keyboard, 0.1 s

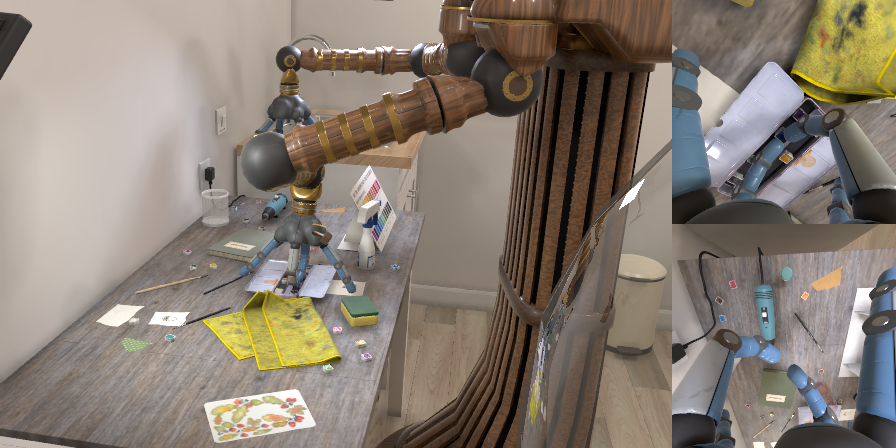R -132 535 2234, 0 100 0, 51 0 -86, 21, tips 0 -20 163, 144 0 160, 0 20 163, -146 0 157. L -77 732 1662, -8 99 -13, -19 -14 -97, 9, tips 0 14 162, 137 0 165, 0 -15 163, -137 0 165. Base. Camera 749, 1 33 95, 100 -3 0

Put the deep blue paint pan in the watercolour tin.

L> d1 x4
